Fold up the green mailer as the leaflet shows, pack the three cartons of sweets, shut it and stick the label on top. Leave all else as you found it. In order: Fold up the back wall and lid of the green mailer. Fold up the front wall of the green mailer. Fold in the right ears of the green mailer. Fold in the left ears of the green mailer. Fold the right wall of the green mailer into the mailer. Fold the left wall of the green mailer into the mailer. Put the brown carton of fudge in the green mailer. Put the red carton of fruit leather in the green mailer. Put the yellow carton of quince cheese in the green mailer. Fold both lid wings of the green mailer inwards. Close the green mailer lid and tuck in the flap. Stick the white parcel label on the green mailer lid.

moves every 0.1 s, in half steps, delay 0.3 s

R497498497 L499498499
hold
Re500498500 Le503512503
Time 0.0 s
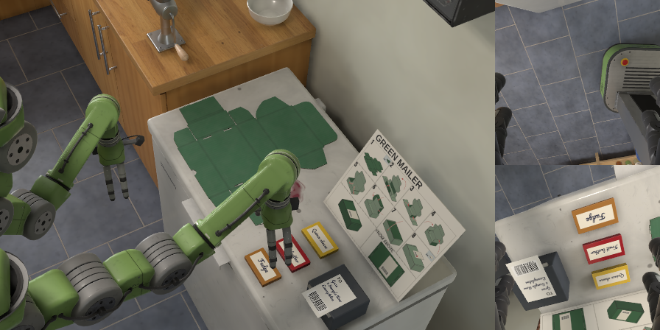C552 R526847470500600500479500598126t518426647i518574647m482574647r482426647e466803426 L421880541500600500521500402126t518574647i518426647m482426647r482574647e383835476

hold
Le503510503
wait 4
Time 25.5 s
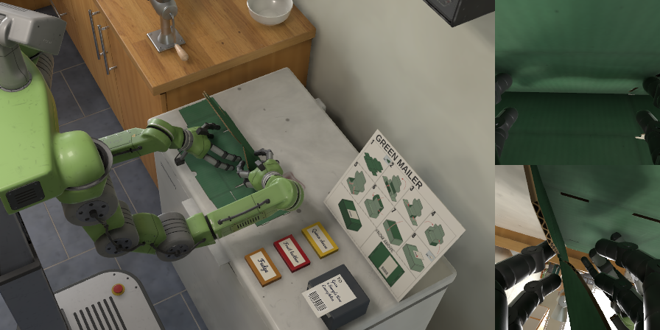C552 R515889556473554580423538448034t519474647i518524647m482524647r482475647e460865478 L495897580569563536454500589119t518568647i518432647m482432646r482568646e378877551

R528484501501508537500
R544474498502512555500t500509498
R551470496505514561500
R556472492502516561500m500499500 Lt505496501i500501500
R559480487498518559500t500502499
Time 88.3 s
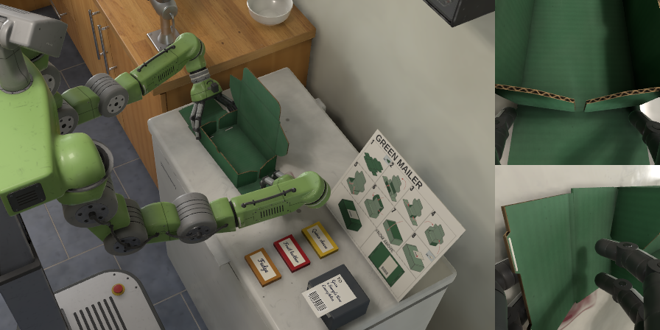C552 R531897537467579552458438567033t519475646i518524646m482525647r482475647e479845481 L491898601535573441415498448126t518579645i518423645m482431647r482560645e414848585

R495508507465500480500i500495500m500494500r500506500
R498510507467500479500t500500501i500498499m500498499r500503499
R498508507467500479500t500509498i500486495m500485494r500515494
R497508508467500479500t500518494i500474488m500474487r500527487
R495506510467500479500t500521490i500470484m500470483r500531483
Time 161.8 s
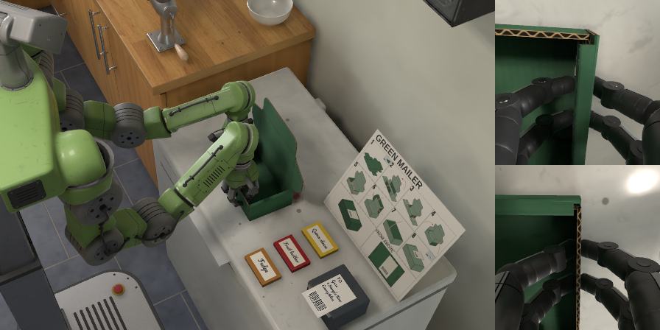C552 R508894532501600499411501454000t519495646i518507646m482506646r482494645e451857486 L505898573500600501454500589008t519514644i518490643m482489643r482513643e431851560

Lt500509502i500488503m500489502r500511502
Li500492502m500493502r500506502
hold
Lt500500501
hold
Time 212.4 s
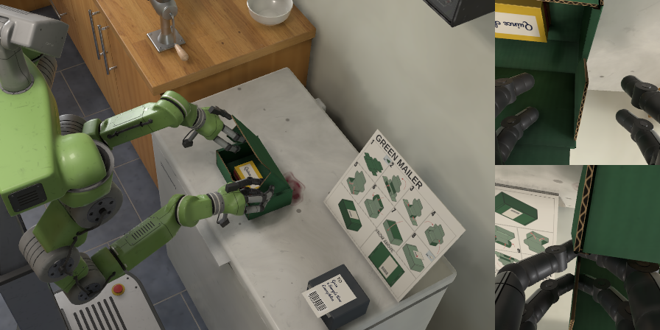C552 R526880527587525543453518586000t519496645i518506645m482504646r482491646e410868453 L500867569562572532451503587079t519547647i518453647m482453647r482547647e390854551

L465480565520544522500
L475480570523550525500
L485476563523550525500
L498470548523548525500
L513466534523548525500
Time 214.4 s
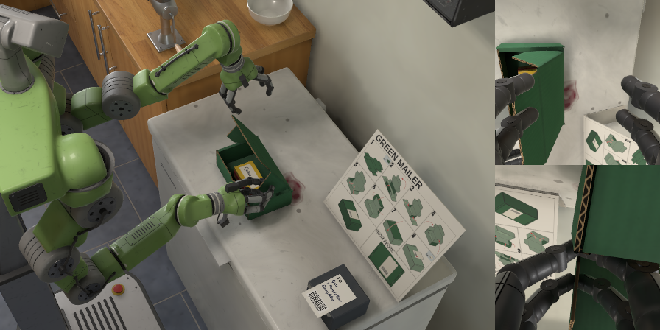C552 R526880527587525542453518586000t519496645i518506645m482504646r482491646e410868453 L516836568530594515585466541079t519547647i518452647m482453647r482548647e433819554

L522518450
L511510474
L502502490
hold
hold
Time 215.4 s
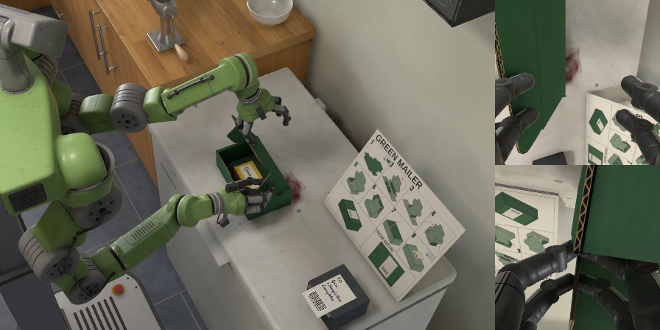C552 R526880526587525543453518586000t519496645i518506645m482504646r482491646e410867453 L524841550531594515585466540079t519547647i518452647m482453647r482548647e437819546

L483520494497500506500m500498499
L486524494497500508500
L487528495497500508500
L490530495495500510500i500496500m500496500
L493530498495500510500m500496500
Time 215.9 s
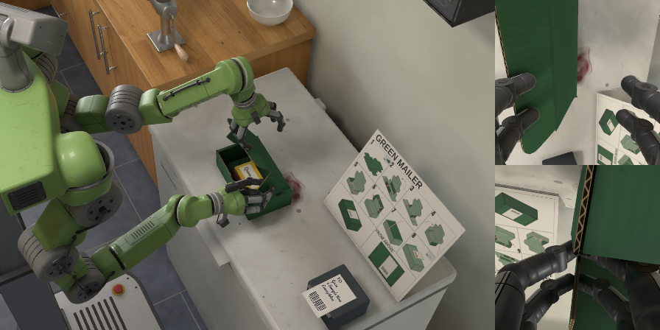C552 R526881526587525543453518586000t518496645i518506645m482504646r482491646e410866453 L520845548528595513587470540077t519547647i518455646m482455647r482548647e435821546

L496526498497500508500m500495500
L497520500498500504500i500496501
Li500495501m500496501
L497508500m500496501
hold
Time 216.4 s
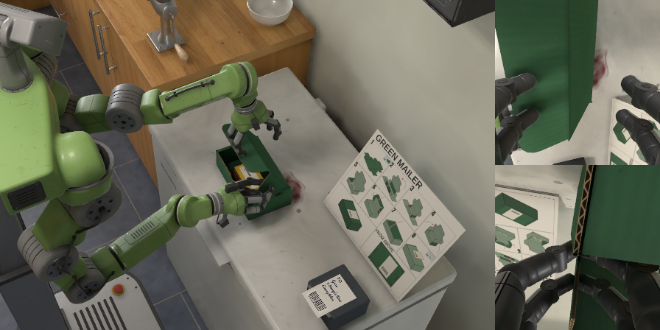C552 R526881526587525543453518586000t518496645i518506645m482504646r482491646e410866453 L518850547520598509589478541077t519547647i518454646m482454646r482548647e435820547

Li500496500
hold
L497504500500500500500t500497500i500500499m500501500r500497500
L496510498498500504500t500492500i500507500m500508500r500492500
L494518497498502507500t500489500i500511500m500512500r500488500
L494524497497502508500t500489500i500512500m500512500r500488500
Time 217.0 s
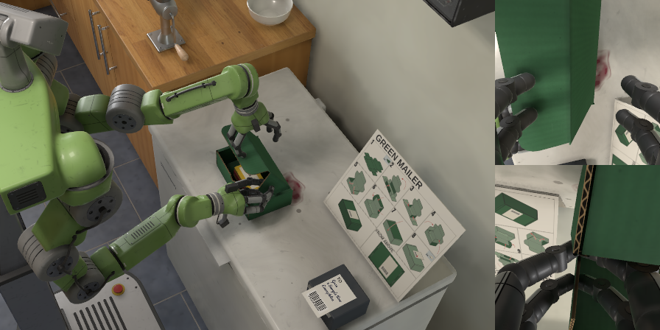C552 R526881526587525543453518586000t518496645i518506645m482504646r482491646e410866453 L518852547519598509589479541078t519547647i518453647m482452647r482548647e435821547

L496528498495500510500t500489500i500512500m500512500r500488500
L497528500495500510500t500498500i500505500m500504500r500496500
L499530501495500510500t500489498i500517497m500516497r500484497
L500530500495500510500t500480494i500530492m500529492r500472491
L501528501495500510500t500474491i500537487m500536487r500465486
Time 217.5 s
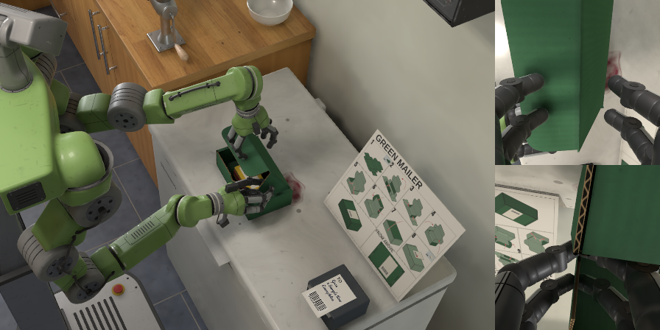C552 R526881526587525543453518586000t518496645i518506645m482504646r482491646e410866453 L516856547512599505590487541055t518533647i518463646m482465647r482534647e437820548

L503524503495500510500t500506502i500495502m500495502r500509503
L500528503497500508500t500515505i500484506m500483506r500515505
L499532501t500519505i500478506m500478506r500519505
L501524501t500511502i500486503m500485503r500513502
L503518503t500503500i500492501r500507501
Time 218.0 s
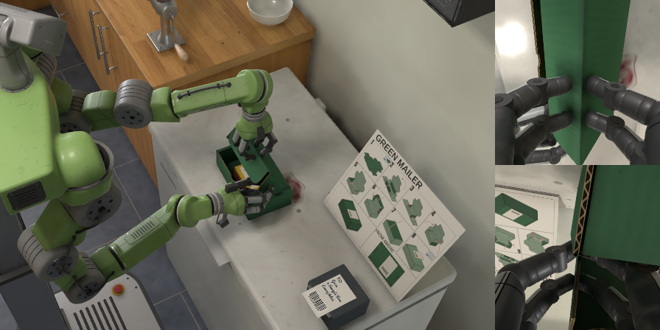C552 R526881526587525543453518586000t518496645i518506645m482504646r482491646e410866453 L517862547502600500591498541022t518520644i518482643m482483643r482519644e441818549

L504514502500500500500t500497500i500497501r500498500
L504510502t500495499i500501500m500501500r500494499
L503508503i500503500m500503499
Lt500493498i500510497m500510497r500491497
Li500511497m500512497r500493498
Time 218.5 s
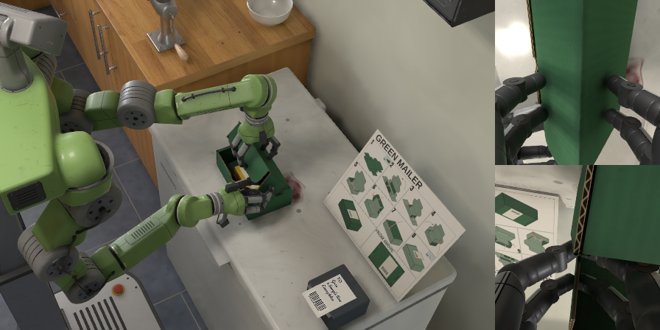C552 R526881526587525543453518586000t518496645i518506645m482504646r482491646e410866453 L517867547500600500591500541054t519532647i518463648m482463648r482534647e442820549

Lm500510498
Li500507499m500506499r500494499
Li500505499
hold
Rt500519488i500470481m500469479
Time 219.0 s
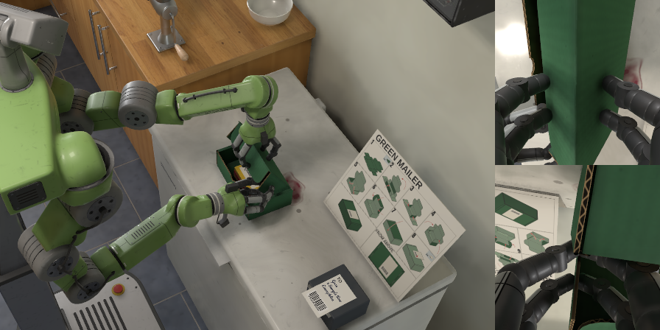C552 R526881526587525543453518586000t518496645i518506645m482504646r482491646e410866453 L518867548501600500591499541045t518529646i518468646m482468646r482530646e442820550

R499502499500500500500t500510493i500481488m500480487r500522487
R497500500t500492499i500502498m500503497r500500497
R497496500t500480502i500518502m500520501r500484501
R497494500t500481502i500520502m500523501r500481501 L497502500
Rt500485502i500518502m500520502r500482502
R499496501i500508501m500509501r500492501
R499496501i500503500m500502500r500499500
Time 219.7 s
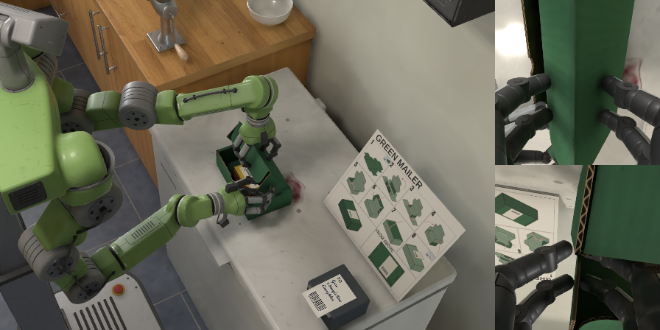C552 R526880526587525543453518586015t518484645i518514645m482514645r482484645e410866453 L518867548501600500591499541044t518528646i518468646m482468646r482529646e442820549

hold
Rm500499500
R494498500
R485498495
R474496489
R468494486501500499500
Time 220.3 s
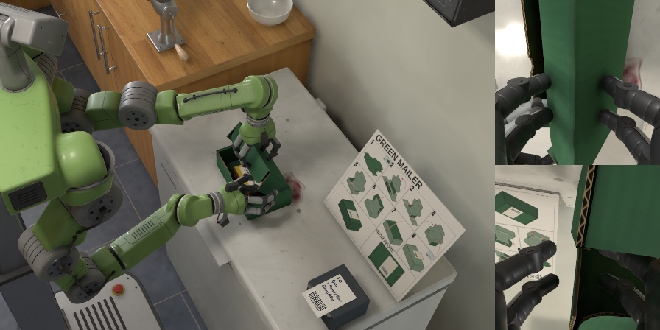C552 R526880526587525543453518586037t518474647i518527646m482527646r482473647e410866452 L518867548501600500591499541044t518528646i518468646m482469646r482529646e442820549

R467494485
R465490483
R470486479500502500500 Li500504500
R484486465500506500500
R500486453500512500500
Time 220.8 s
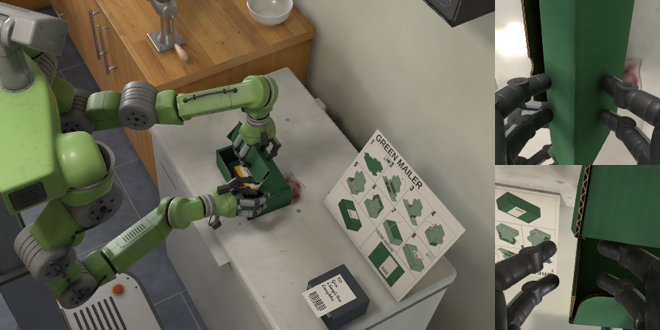C552 R519879523587525543453518586037t518474647i518527646m482526647r482473647e404864446 L518867548501600500591499541044t518528646i518469646m482469646r482529646e442820550

R518484448499520501500
R532482446499526501500
R543480447500530503500 L493506498502500496500
R550480448500534503500 L490510495505500490500
R558478454498534504500 L485514492508500485500
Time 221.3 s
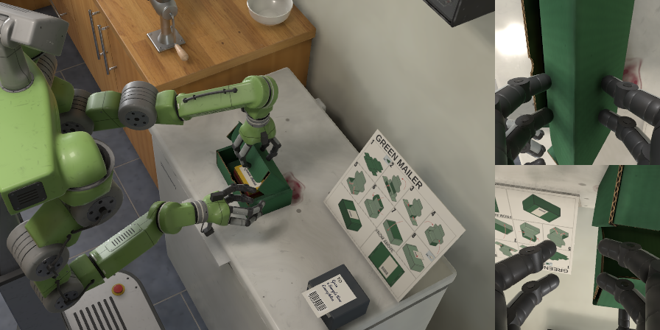C552 R519875511591526533462518591037t518474647i518527646m482526647r482473647e400862446 L518867547501600500591499541044t518528646i518469646m482469646r482529646e442820550

R561478460498534504500 L481518491508500479500
R555480468500530503500 L479522492509500475500
R543484476500524503500 L478526491512500472500
R523490487499514501500 L478528491514500471500
L481530491512500472500
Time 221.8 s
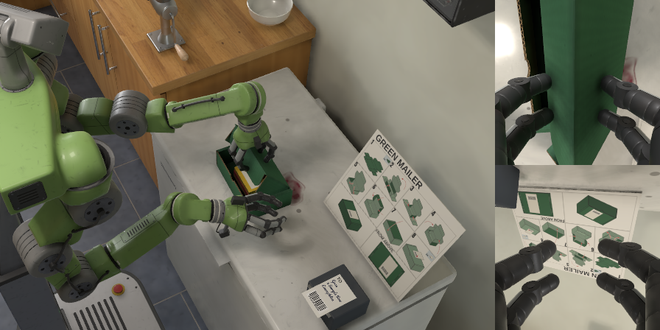C552 R534870498596529505490517598037t518473647i518527646m482526647r482473647e411866455 L516870546515599506590484541043t519528646i518469646m482469646r482528646e431832547

L482530492514500474500
L483530494514500474500
L487526495511500476500
L490520498508500482500
L493514498505500490500
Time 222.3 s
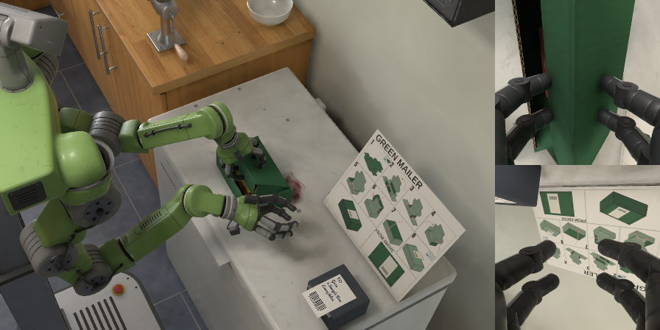C552 R538868495595530497498518598037t518473647i518527646m482526647r482473647e415866458 L512877544540590519582456537043t519528646i518469646m482469646r482529646e414849545

hold
hold
hold
L497502500494500514500t500498500i500502500m500501500r500498500
L496500498486500526500t500499500i500500501m500500501r500499500
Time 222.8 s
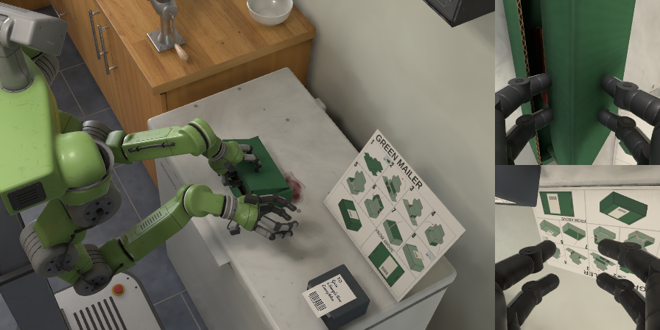C552 R539869495595530497498518598037t518473647i518527646m482526647r482473647e415866458 L511880544550584523576445534043t519528646i518469646m482469646r482529646e409853545

L493498498485500531500t500501500i500499500m500499500r500501500
R500500500 L492500497486500532500t500501500i500499500m500499500r500501500
L493498498485500533500t500501500i500499499m500499499r500501500
L493494498485500531500t500501500i500498500m500498500r500501500
L493492498489500524500t500509500i500492500m500492500r500507500
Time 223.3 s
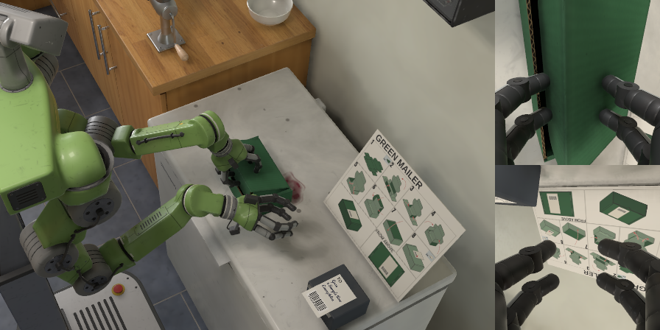C552 R539869495595530497498518598037t518473647i518527646m482526647r482473647e415866458 L509880543534593516584463538049t519531646i518466647m482467647r482532646e418845545

L492496497494500514500t500516500i500487500m500487500r500514500
L490498498495500507500t500519499i500488500m500488500r500517500
L493498498t500510500r500516499
L493498498500500500500t500502500r500504500
L492500497t500497501r500498500
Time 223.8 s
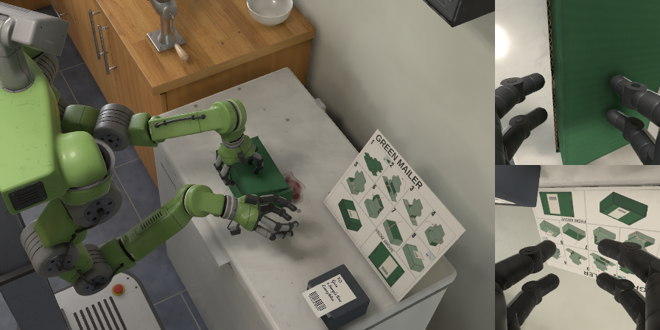C552 R539869495595530497498518598037t518473647i518527646m482526647r482473647e415866458 L507879542513599506590485541071t519544647i518457647m482458646r482543646e425837547

L492500497
L492502497t500499500r500497500
L490510498502500496500
L489522497503500494500
L489530497503500494500
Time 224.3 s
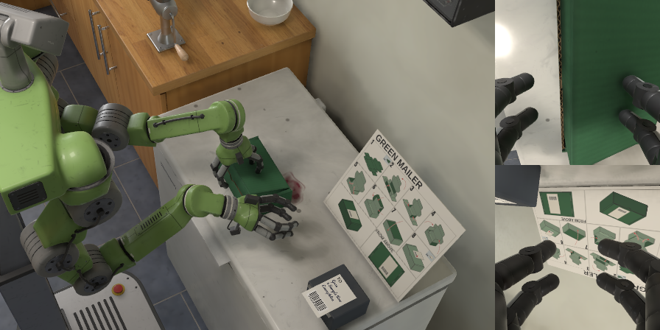C552 R539869495595530497498518598037t518473647i518527646m482526647r482473647e415866458 L506879542513599506590486541080t519548647i518452647m482453646r482549646e424838546

L490532498503500494500t500498500r500497501
L493528498503500494500t500497500
L493524498r500496501
L494522500r500495501
L497518500
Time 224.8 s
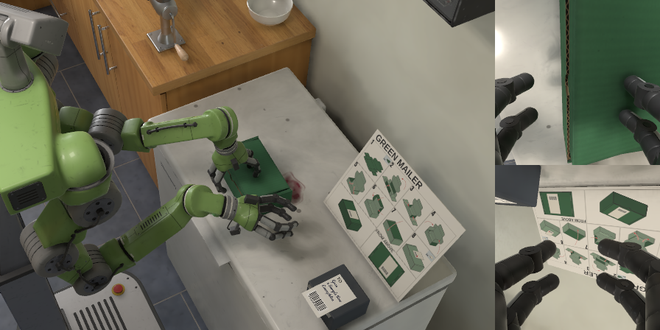C552 R539869495595530497498518598037t518473647i518527646m482526647r482473647e415866458 L504885541519598508589479541081t519549646i518452647m482453646r482551646e418844546

L497496500r500493501
L497472500r500493501
L499450501
L499442501t500501500r500501500
L496446501
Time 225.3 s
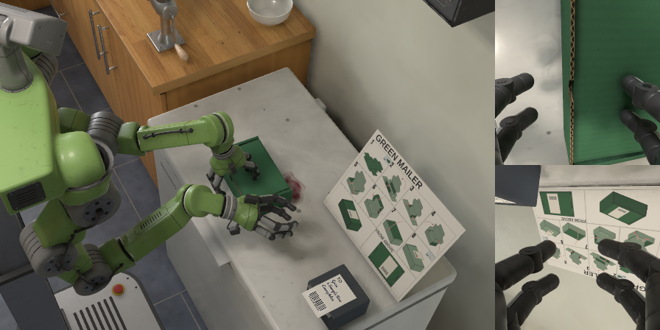C552 R539869495595530497498518598037t518473647i518527646m482526647r482473647e415866458 L504886541520598509589478541079t519547646i518452647m482453646r482548647e418844546

L497454500r500503499
L497474500
L499490501
hold
hold
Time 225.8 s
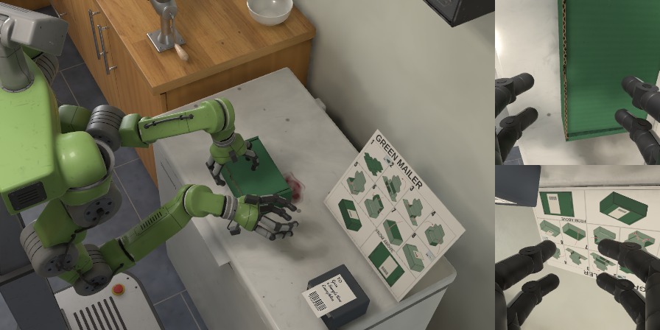C552 R539869495595530497498518598037t518473647i518527646m482526647r482473647e415866458 L504873541519598509589479541080t519548646i518452647m482453646r482547647e420837546

B500500499
B498499493
B494496480
B490494466
B486492453
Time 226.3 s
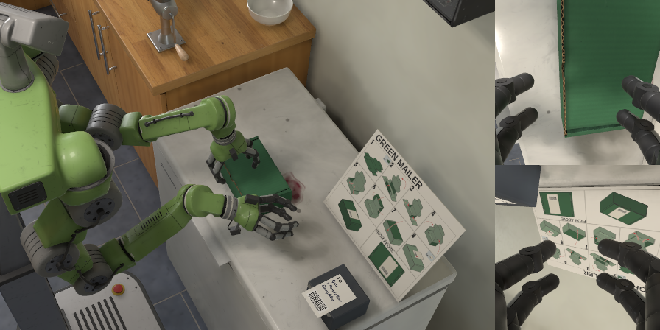C552 R539869495595530497498518598037t518474647i518527646m482526647r482473647e414866457 L504872541519598509589479540080t519548646i518452647m482453646r482548646e420837545

B482490442
B480489434
B479488429
B478488427
B478489428
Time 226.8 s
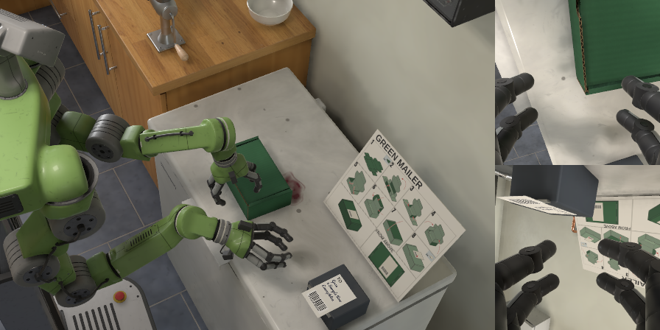C552 R533869468594530483512518598037t518473647i518527646m482526647r482473647e404866448 L505873518520598506594479528080t519548646i518452647m482453646r482548646e422837534

B479489431
B482490438
B485491447
B488493459
B492495472
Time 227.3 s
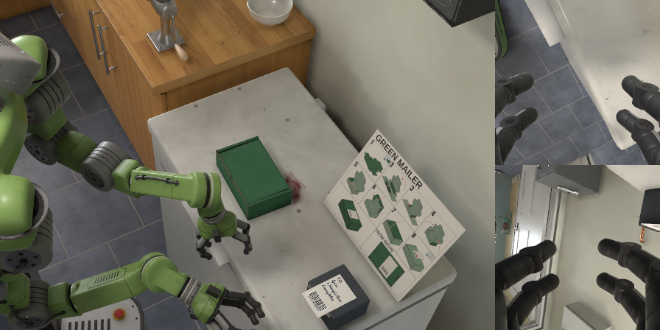C552 R508869414585530457540517590037t518473647i518527646m482526647r482473647e378866432 L496872470521598500598479499080t519548646i518452647m482453646r482548646e422837509

B496498486
hold
hold
hold
hold
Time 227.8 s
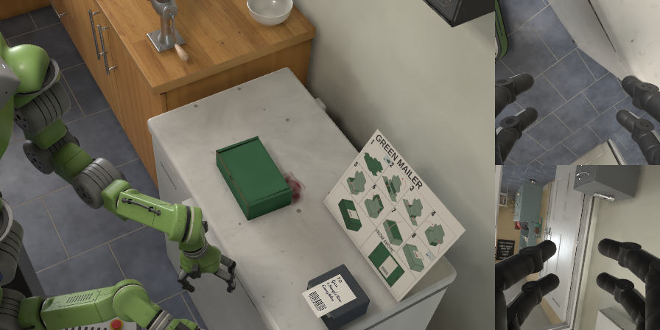C552 R495869396580530448549517585037t518473647i518527646m482526647r482473647e370866429 L489872453521598498597479488080t519548646i518452647m482453646r482548646e421837501

hold
hold
hold
hold
R515500516517496501500t500501500i500499500m500499500r500501500 L507498534496496501500t500499500i500501500m500501500r500498500
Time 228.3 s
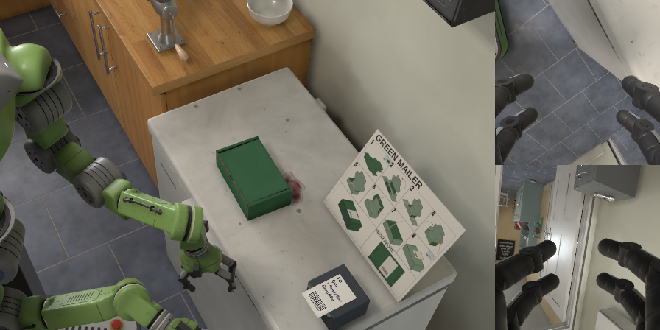C552 R495869396580530447550518585037t518473647i518527646m482526647r482473647e370866429 L490872454521598498597479488080t519548646i518452647m482453646r482548646e421837501

R530502530535492500500t500505500i500495500m500495500r500505500 L514496569491492502500t500493500i500506500m500507500r500493500
R535504535541490500500 L518496593489490502500t500488500i500512500m500512500r500487500
R537504537544488500500t500505500i500495500m500495500r500505500 L521496606486488502500t500489500i500512500m500512500r500488500
R540502537545488499500t500503499i500496499m500496499r500504499 L522496610486488502500t500489500i500512500m500512500r500488500
R540504537547488500500t500509497i500487496m500487496r500514496 L523496607487488504500t500489500i500512500m500512500r500488500e500516547
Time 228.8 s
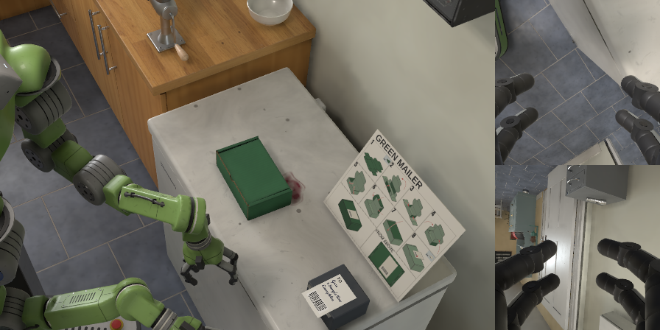C552 R500870400581538456546503589032t518476647i518524646m482524647r482476647e375865430 L492872463520598494598480493073t519544646i518455647m482456646r482544646e419839509

R540504534545486502500t500502499i500497499m500497499r500503499 L523496607487486504500t500488500i500512500m500512500r500488500e504514543
R538504533544486500500t500505499i500492498m500492498r500508498 L524496609487486504500t500488500i500513500m500512500r500488500e505508541
R538504533545488499500t500496502i500506502m500506502r500494502 L522498610487488504500t500488500i500513500m500512500r500489500
R538508535547488500500i500505502 L521498608487488504500t500488500i500513500m500512500r500488500
R538506535545488502500 L523496607489488502500t500497500i500503499m500503500r500497500
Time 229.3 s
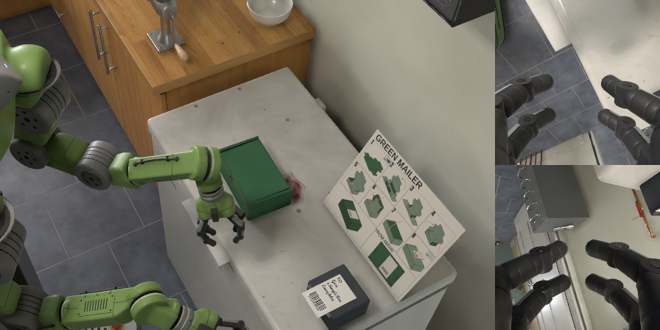C552 R511871411585551485536465586015t518484645i518515644m482515644r482486644e386863429 L498871492519597483598482507035t519525647i518474647m482474647r482525646e419842522

R538506533544488500500 L523496607489488502500t500493497i500512495m500511496r500489496
R538508533545488499500 L523496607486486502500t500498500i500503500m500502500r500498500
R540508534547488500500 L523496607486486502500t500497501i500503501m500503501r500497501
R540508534547488500500 L521496608489488502500t500501501i500498501m500499501r500501501
R540508534545488499500 L521496608489488502500t500491496i500513494m500514494r500487494
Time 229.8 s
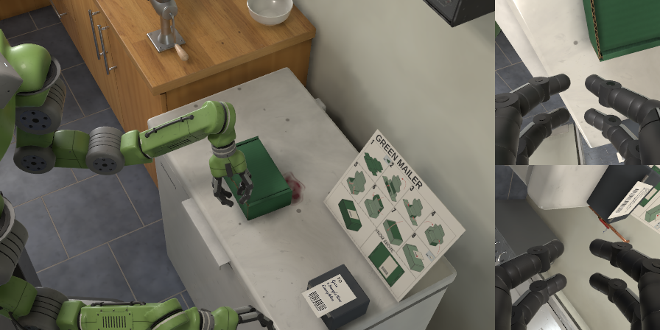C552 R523874421585551516528432568023t518481646i518519646m482520646r482481646e398862426 L505871521518594472597487520007t519512645i518489645m482488645r482512645e423840533

R538510533545488499500 L523496607486486502500t500499500i500501500m500502500r500498500
R538512533544488500500 L523494607487486501500t500496499i500506498m500506498r500494498
R542522537543488499500 L521494606489486502500t500496499i500505498m500505498r500495498
R544530536538490500500 L521496603489486502500t500502501i500497502m500497502r500503502
R534536528523494501500 L518496587490488501500m500496502
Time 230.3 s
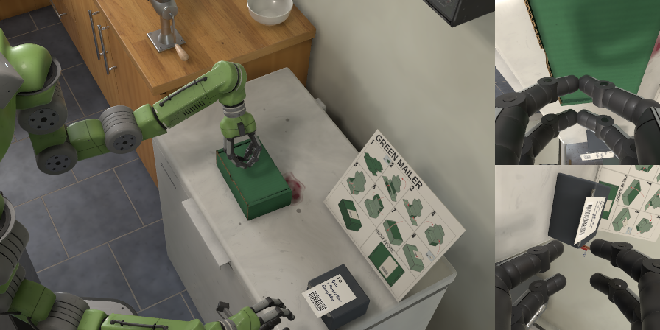C552 R534876432581538545523409535023t518480646i518519646m482520646r482480646e410861422 L512870551519590461594494533000t519508645i518493645m482493645r482508645e432834548

R522536518508498500500 L512496566493492501500r500503502
R508526509 L504496534
hold
L497496497501498499500
hold
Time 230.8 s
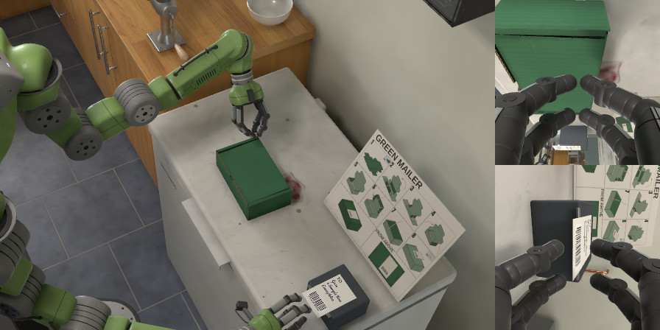C552 R543883439578526557521404515023t518480646i518520646m482520646r482480646e419861421 L517869573521587454591501542003t519510646i518491646m482491646r482510647e439827560

hold
hold
L499500496
R499500499
hold
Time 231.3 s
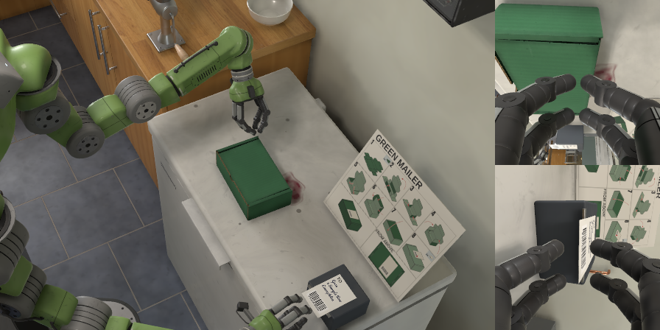C552 R544884440578526557521404515023t518480646i518520646m482520646r482480646e419862421 L517869574521586455590500543003t519510646i518491647m482490647r482510647e439827561

R497498497
hold
hold
R511502506
R525504512500500497500
R528502515
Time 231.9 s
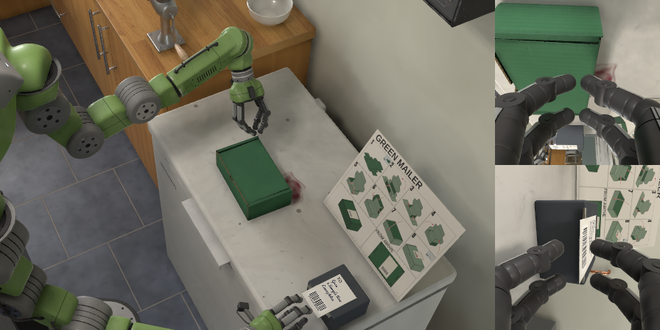C552 R544884440578526557521404515023t518480646i518520646m482520646r482480646e419862421 L517869574521587455590500543003t519510646i518491647m482490647r482510647e439827561

R524502514
R521500514
R515498513
R507496507
hold
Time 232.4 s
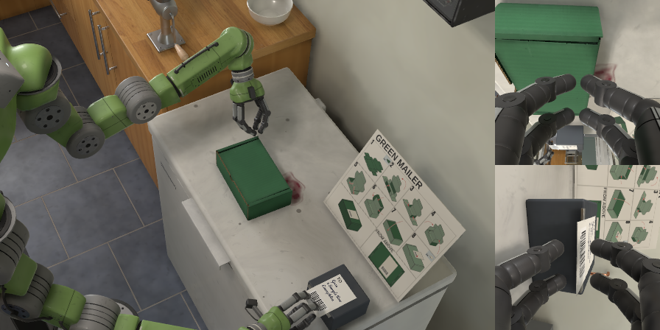C552 R550885443578525557520403515023t518480646i518520646m482520646r482480646e426859422 L517869574521587455590500543003t519510646i518491647m482490647r482510647e439827561

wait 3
R497498497
hold
R497498497
hold
hold
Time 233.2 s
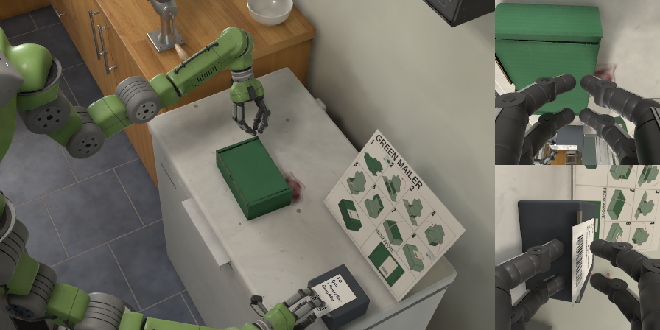C552 R552885445578526557520403515023t518480646i518520646m482520646r482480646e427859422 L517869574521587455590500543003t519510646i518491647m482490647r482510647e439827561

Rt500505500i500496500m500496500r500504500
hold
Rt500505500i500495500m500496500r500504500
Rt500505500i500495500m500496500r500504500
Rt500505500i500495500m500496500r500504500
Rt500505500i500495500m500496500r500504500
Rt500505500i500495500m500496500r500504500
Rt500505500i500495500m500496500r500504500
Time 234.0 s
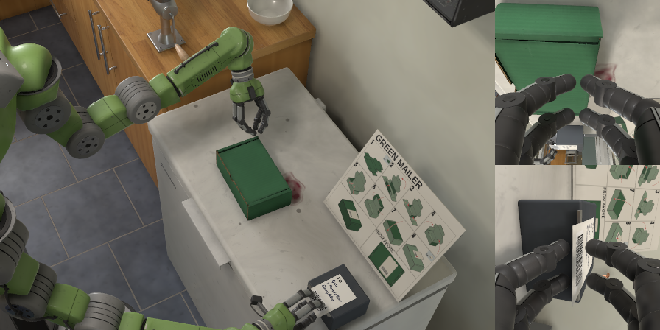C552 R552885445578526557520403515010t518488647i518514646m482515646r482485646e427859422 L517869574521587455590500543003t519510646i518491647m482490647r482510647e439827561

Rt500504500i500495500m500496500r500504500
Rt500503500i500498500m500496500r500504500
Rt500500499i500500499m500496500r500504500
Rt500500499i500500499m500496500r500504500
Rt500505498i500492497m500495498r500505498
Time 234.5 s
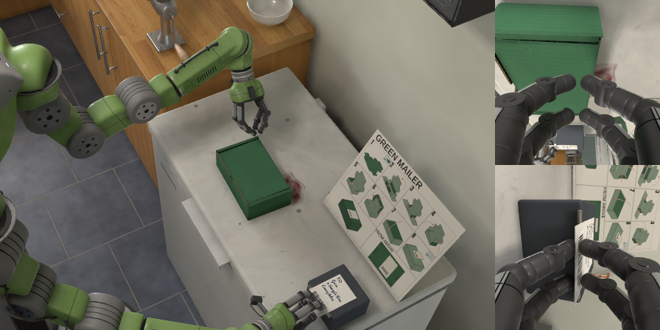C552 R552885445578526557520403515000t518494647i518508647m482509646r482491646e427859422 L517869574521587455590500543003t519510646i518491647m482490647r482510647e439827561

Rt500510496i500486494m500489494r500510494
Rt500513494i500481491m500484491r500515491
Rr500515492
Ri500482492
Rt500511495i500483492
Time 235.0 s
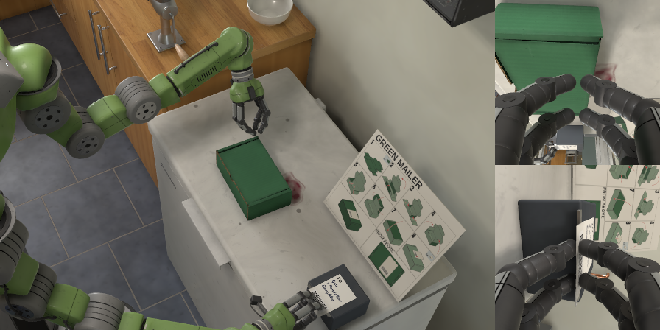C552 R552885445578525557520403515000t518495646i518508646m482507646r482494646e427859422 L517869574521587455590500543003t519510646i518491647m482490647r482510647e439827561

Rm500486493r500514493
hold
hold
R496498498
hold
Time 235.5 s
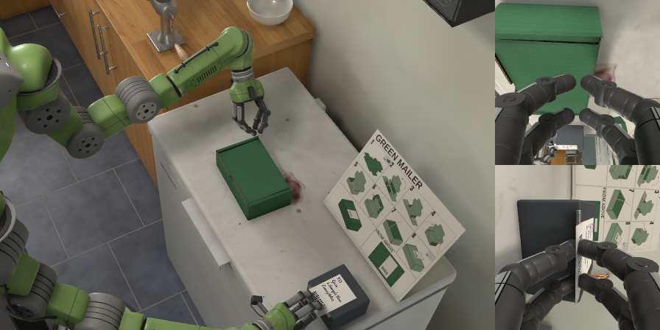C552 R552885445578525557520403515000t518496646i518507646m482506646r482495646e427859422 L517869574521587455590500543003t519510646i518491647m482490647r482510647e439827561

hold
hold
hold
hold
hold
R494490497
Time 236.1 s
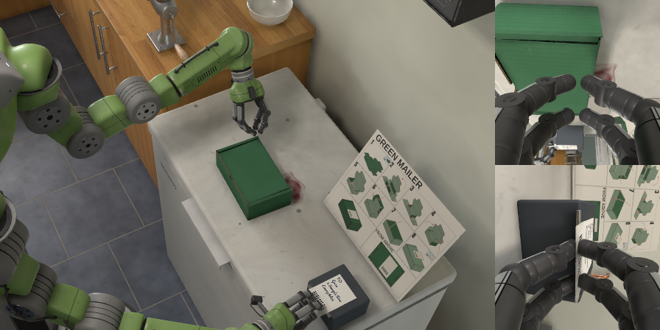C552 R552885445578525557520403515000t518496646i518507646m482506646r482495646e427859422 L517869574521587455590500543003t519510646i518491647m482490647r482510647e439827561

R492480494
R486468491
R482460487
R483450488
R489438491
R488432505
